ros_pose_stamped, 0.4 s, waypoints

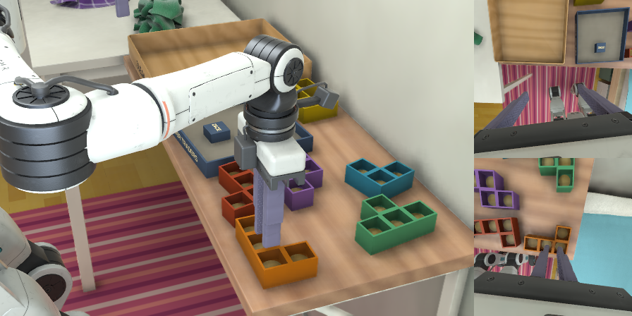R 359 -479 68, 0 1 -100, -19 -98 -1, 21. L 360 120 238, 0 0 -100, 0 -100 0, 128. Camera -28 -1079 637, 42 74 -53, 87 -49 -1
right_pose: {position: {x: 0.3592, y: -0.4789, z: 0.0682}, orientation: {x: -0.995, y: 0.095, z: 0.001, w: 0.003}}
right_gripper: {position: 0.0209}
left_pose: {position: {x: 0.3600, y: 0.1201, z: 0.2377}, orientation: {x: 1.000, y: 0.001, z: 0.000, w: 0.000}}
left_gripper: {position: 0.1280}

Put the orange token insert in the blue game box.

right_pose: {position: {x: 0.3590, y: -0.4799, z: 0.0353}, orientation: {x: -0.996, y: 0.094, z: 0.000, w: 0.002}}
left_pose: {position: {x: 0.3601, y: 0.1200, z: 0.2378}, orientation: {x: 1.000, y: 0.001, z: 0.000, w: 0.000}}
